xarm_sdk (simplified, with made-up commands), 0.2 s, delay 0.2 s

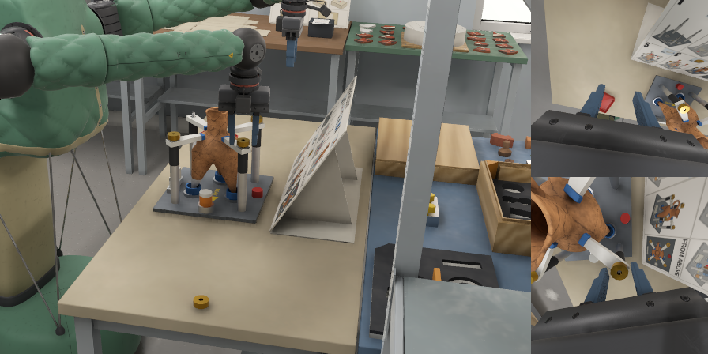R 734 -260 193, 0 0 -100, 96 28 0, 39. L 733 128 283, 0 0 -100, 16 -99 0, 50. Camera 1192 -1593 752, -26 87 -42, 95 30 3
right.set_servo_cartesian([733.6, -259.5, 193.1, -179.8, -0.2, 106.2])
right.set_gripper_position(302)
left.set_servo_cartesian([733.4, 128.2, 283.1, -179.8, 0.1, 9.4])
left.set_gripper_position(387)

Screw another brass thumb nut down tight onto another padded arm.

right.set_servo_cartesian([733.7, -259.3, 192.1, -180.2, 0.0, 158.2])
left.set_servo_cartesian([733.3, 128.4, 282.7, -179.8, 0.0, 9.4])
